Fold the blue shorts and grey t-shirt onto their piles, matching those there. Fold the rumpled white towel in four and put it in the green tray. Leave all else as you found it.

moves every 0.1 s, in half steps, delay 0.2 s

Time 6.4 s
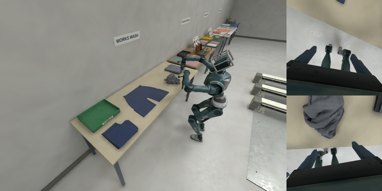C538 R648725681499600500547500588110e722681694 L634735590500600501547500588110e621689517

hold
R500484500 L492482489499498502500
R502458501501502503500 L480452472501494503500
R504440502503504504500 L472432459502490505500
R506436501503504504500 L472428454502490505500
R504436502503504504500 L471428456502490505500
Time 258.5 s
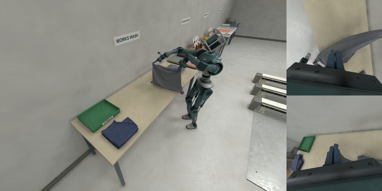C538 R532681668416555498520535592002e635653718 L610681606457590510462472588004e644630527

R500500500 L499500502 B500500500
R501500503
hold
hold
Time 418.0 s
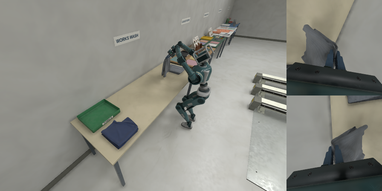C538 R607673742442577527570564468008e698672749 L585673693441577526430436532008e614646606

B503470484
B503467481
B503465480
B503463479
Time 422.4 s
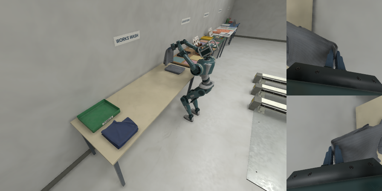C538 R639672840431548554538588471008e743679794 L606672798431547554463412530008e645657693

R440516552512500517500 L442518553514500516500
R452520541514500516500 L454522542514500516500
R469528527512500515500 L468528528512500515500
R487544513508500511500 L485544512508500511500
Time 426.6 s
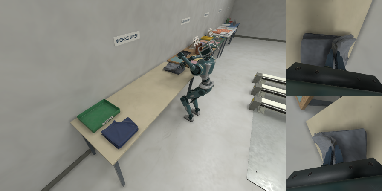C538 R688748803446572543557569456008e790707802 L655748761446572543444430545008e639666696

R534540481496500498500 L533538483499500497500
R534538481497500496500 L533538483497498496500
R532538481497500496500 L532538481
R529536483 L531536482496500498500
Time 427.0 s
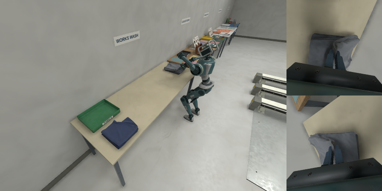C538 R694755800446573542557568455008e795710800 L661755758447573542442432545008e642669700

R519524489 L521522490
R509508496498500499500 L506508496
R501500498 L500500500501500498500
L500500500
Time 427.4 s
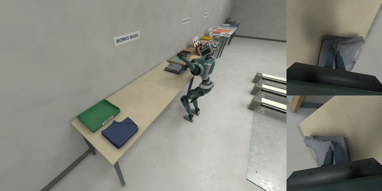C538 R698760797447574542558568454008e798712799 L665760756447574541442433546008e644672704

hold
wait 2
R500500500500500500522 L500500500500500500522
hold
hold
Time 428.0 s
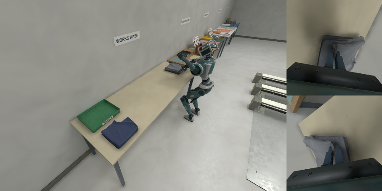C538 R698760797447574541558567454008e798712799 L665760755448574541441433546008e643673703

hold
hold
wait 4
R523482480496500494504 L525480481496500496504
R544460466492502489506 L545460464491500491506
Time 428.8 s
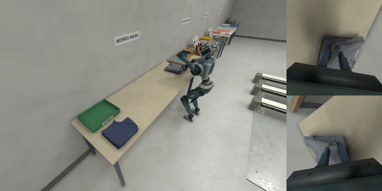C538 R698760797447574541558567454030e798712799 L665760755448574541441433546030e643673703

R541444472489502486500 L538444465488500487500
R522438487487500482500e500460504 L516438477488500485500
R511428501486500479500 L502430487485500481500
R509420509484500478504 L496420489482500478504
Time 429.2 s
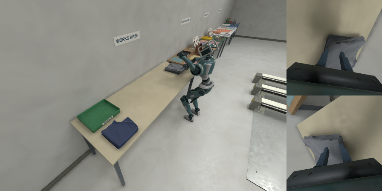C538 R705753792452579538562561451036e801708798 L672753750452579538438439549036e643668700

R511422510482500478500 L494420490482500478500
R507430508482498478500 L494432490483502480500e477482452
R503446504489490481500 L493448492484512487500e483488462
R500458500497480487500 L489460495488522494500
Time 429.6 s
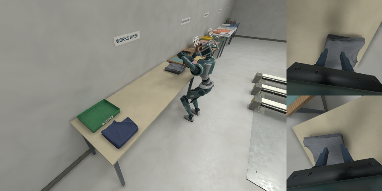C538 R707737793465589528570545444040e797699800 L671737747465589528430455555040e636662688

R497466501500474491500 L488468494489528499500
R495468502502472492500 L488470494491532500500
R495472502503472490500 L488470494491532500500
R496472500503472490500 L486472493491532500500
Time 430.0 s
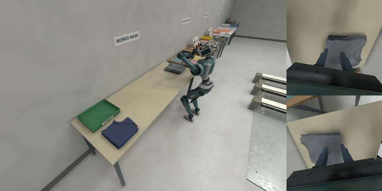C538 R708727794472594520581535452040e793695801 L669727746473594523436465568040e633661681

R495472502502472492500 L486474493490532502500
R494474504502472492500 L486474493490532502500
R494476504502472492500e484484501 L486474493490532502500
R492476503502472492500e482480500 L484476492491532500500
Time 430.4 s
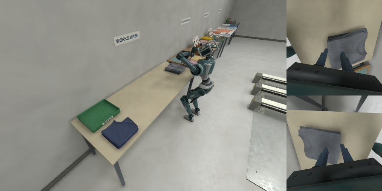C538 R706721794474595516591530471040e790693801 L667721744479595523455470584040e629662676

R492476503502472492500 L484478492491532500500
R491478504502472492500 L481478493491532500500
R491480504503472490500 L481480493490532502500
R489482504503472490500 L479480492490532502500
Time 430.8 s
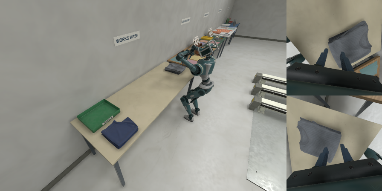C538 R705716795477597513597524491040e786690802 L663716743483596521476476594040e627663672

R489482504502472492500 L482482491491532500500
R489484504502472492500 L479484492491532500500e494502486
R488486505502470492500 L479486492491532500500
R487486504502470492500e477480497 L479486492490532502500
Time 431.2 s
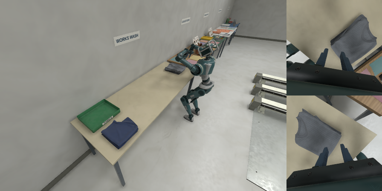C538 R703712795481598510598518512040e781688802 L659712741487598518499482598040e625665670

R487488504503472490500e480472495 L478488491490532502500
R487488504503472490500e478476495 L476488490491532500500
R486490506502472492500e478480495 L475492492491532500500
R484492505502472492500e481474493 L475492492491532500500
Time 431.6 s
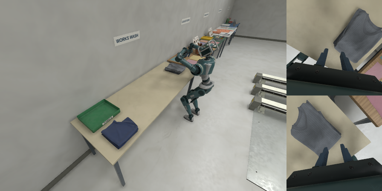C538 R700709796486599508593510535040e775683801 L654708739490599513526490596040e623666667

R484494505502472492500e479480494 L475494492490532502500
R484494505502472492500e477480493 L473494491492532503500
R483498507502472492500e477480493 L473498491493532501500
R483498507502474492500e477482493 L475498492491530500500
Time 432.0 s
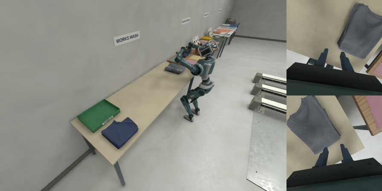C538 R697707797491599507585505552040e772679800 L650707737493599509545495589040e622668666

R489500504503484495500 L485500495493518501500
R497500501501494498500 L494500499497506501500
hold
L500500500
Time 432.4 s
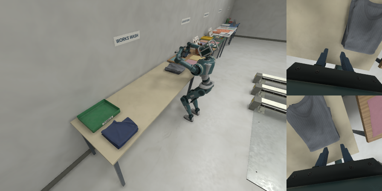C538 R694707799495600507575499566040e768676799 L645706736494600505562500579040e621669666

hold
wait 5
B499502503
B499506508
L500500500 B498510513
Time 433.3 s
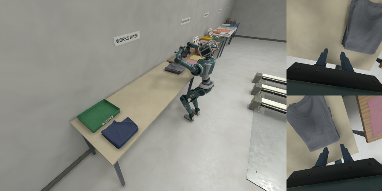C538 R694707798495600506575499566040e768676799 L645706736493600505562500579040e621670666

B497513517
B496516521
B495519525
B494521528
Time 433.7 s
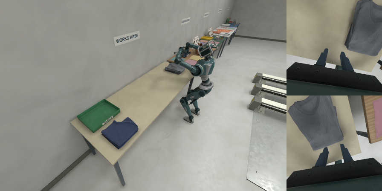C538 R686707793495600506572500569040e761676797 L640706728493600505558500581040e620669659

B493524531
B493526535
B492529539
B492531542
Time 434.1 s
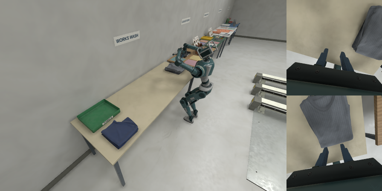C538 R672707779494600506566500575040e747676790 L631706711493600504551500586040e617669641

B491533543
B490535546
B490537548
B490537550
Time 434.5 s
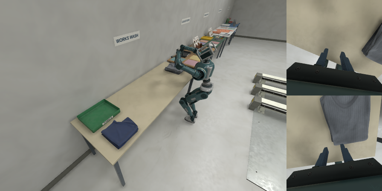C538 R653707758494600505556499583040e726676779 L621706685492600503540500592040e615669615

B489538551
R500500500 B489539552
B489540553
B489540553
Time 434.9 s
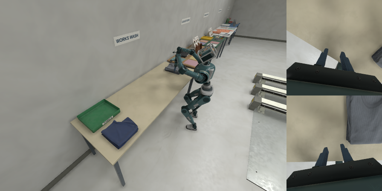C538 R633707730493600504543499590040e704676762 L613707653492600502526500597040e618669584

B488540553
B488540553
B489539552
B489538551
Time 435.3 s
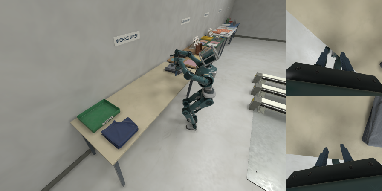C538 R618707697492600503528499596040e682676740 L609706618492600501511500599040e625670550

B490537549
B490536548
B491534545
B491533543
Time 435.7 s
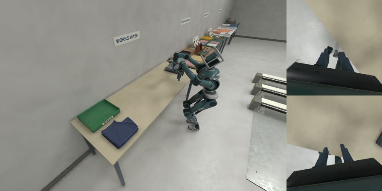C538 R608707664492600502514499599040e665676715 L612706585492600499496500600040e637670520

B492531540
B492528538
B493525534
B494523531
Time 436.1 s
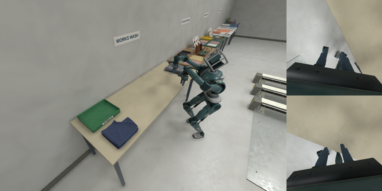C538 R603707632492600501500499600040e652676688 L618706554492600498482500598040e655669490

B495521527
B495518523
B496515519
B497511515
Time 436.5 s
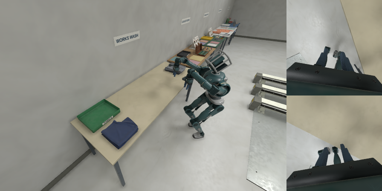C538 R603707615492600500492499600040e647676676 L623706538492600498475500597040e663669479

B498508511
B499505507
hold
B503502502
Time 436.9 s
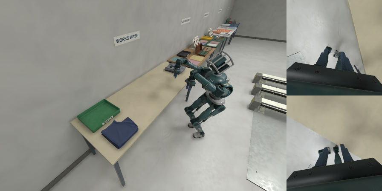C538 R603707606492600500488499599040e645676666 L627706530492600497471500596040e671669470

B508503504
B513506508
B518509512
B523513515
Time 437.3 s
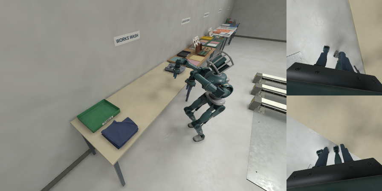C538 R601706604492600499487500599040e643676665 L625706528492600497470500595040e670669469

B528515517
B533517520
B537519523
B541521526
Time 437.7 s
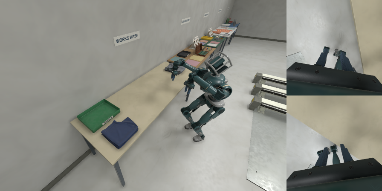C538 R591707591492600499483499599040e631676655 L618706516492600497465500594040e666669461

B545524528
B548526531
B552528533
B555529535
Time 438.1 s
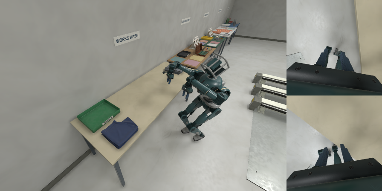C538 R573707568492600498475500597040e610676637 L607706496492600496458500591040e659669445

B558531536
B561532538
B562534540
B564535541
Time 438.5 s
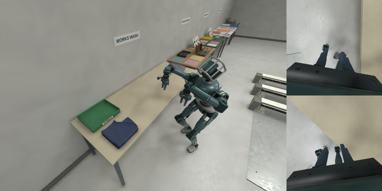C538 R554707535492600498465499594040e583676608 L594706467493600495449500586040e652669423

B565535541
B566535541
B567536542
B567537543
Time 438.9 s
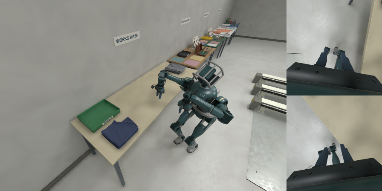C538 R533707490493600497453499588040e549676562 L582706428494600495438500578040e645669389

B567537543
B566536542
B565535541
B563534540
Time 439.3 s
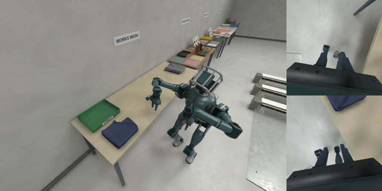C538 R520707446493600496442499581040e527676519 L577707391494600494428500570040e644670360

B561533539
B560532538
B557530536
B555529534
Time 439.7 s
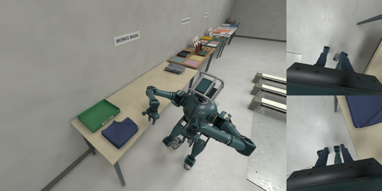C538 R513707409494600495434499575040e514676488 L575706360495600493422500562040e645669339

B551527532
B548526530
B544523528
B540521525
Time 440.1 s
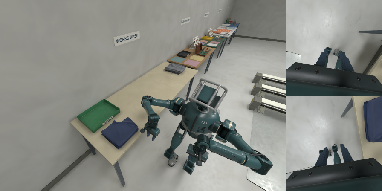C538 R510707369494600495426499567040e502676442 L577707327496600493415500553040e650669311

B535518522
B531516520
B527514517
B522511514
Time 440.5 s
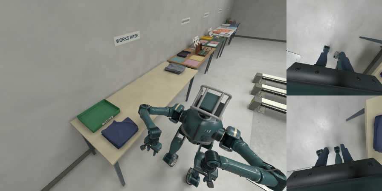C538 R510707347494600494422499563040e498676422 L580707309496600493412500548040e653670299

B517508510
B512506507
B506503504
B503501502
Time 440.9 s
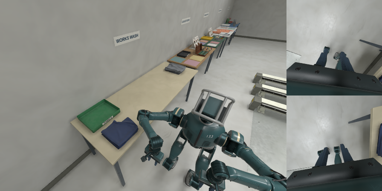C538 R511707332495600494420499560040e495676404 L582707297497600492410500544040e656669289

B504500500
B508500499
B513499499
B518499500
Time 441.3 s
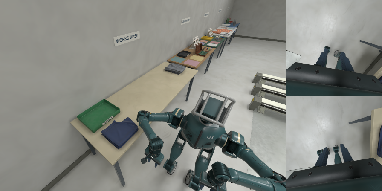C538 R511706331495600494419499559040e495676403 L582706296497600492410500544040e656669288

B523499500
B528500499
B533499498
B537499499
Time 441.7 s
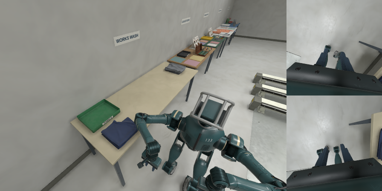C538 R506707325495600494420499559040e491676397 L577706290497600492410500544040e651669282

B540499499
B544499499
B549498498
B552498498
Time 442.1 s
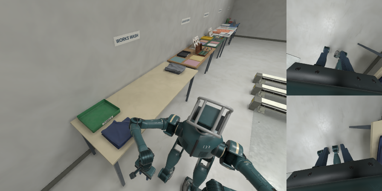C538 R494706310495600494420499560040e479676382 L566706275496600492410500544040e639669266

B555498498
B559498498
B562498498
B565498498
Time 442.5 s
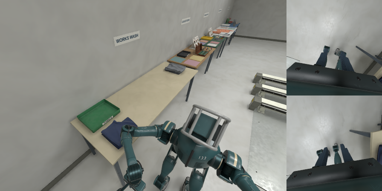C538 R482706295495600494420499560040e468676369 L553706259496600492411500545040e628669252

B567498498
B570498497
B572498497
B573497497
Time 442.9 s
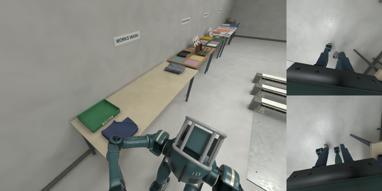C538 R462707270495600494421499561040e447676343 L533706234496600492411500546040e606669224

B574497498
B575498498
B577498497
B577497497
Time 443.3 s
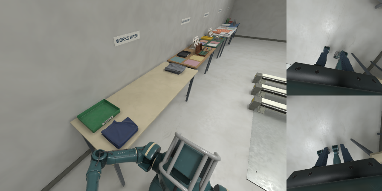C538 R444706250495600494421499561040e433676325 L515706213496600492411500546040e591669206

B577497497
B576498498
L502500501 B577498498
B577497497
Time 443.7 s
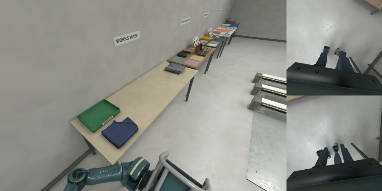C538 R423707225495600494422500562040e412676300 L494706187496600492412500547040e570669180

B575497497
B573498497
B571498498
B570498498
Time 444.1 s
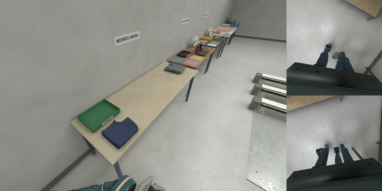C538 R403707200495600494422500563040e392676276 L473707163496600492412500548040e548670154

B569498498
B566498498
B563498498
B560498498
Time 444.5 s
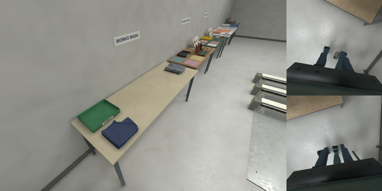C538 R381707175494600494422499563040e369676248 L451707137496600493412500548040e524670125

B557498498
B553498498
B549498498
B546498498
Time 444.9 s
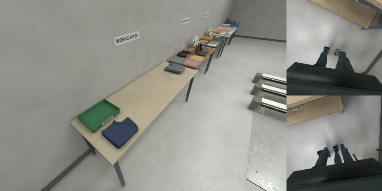C538 R367707159494600494423499564040e357676234 L437707121496600493413500549040e511670111

B542499498
B538499499
B533499499
B529499499
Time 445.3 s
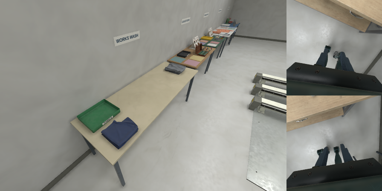C538 R354707145494600494423499564040e344676220 L424707106496600493413500549040e498670095

B525499499
B520499499
B515500500
B510500500
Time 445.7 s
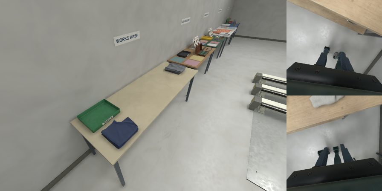C538 R347707137494600494423499564040e336676210 L416707097496600493413500549040e489670085

B505500500
hold
hold
hold
